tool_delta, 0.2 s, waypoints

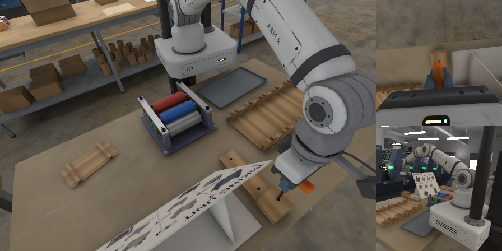R 180 400 186, 0 100 1, -86 0 -52, 17. Base. Camera 552, -7 73 68, 100 9 0

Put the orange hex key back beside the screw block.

R500500509500500500483 B500500500
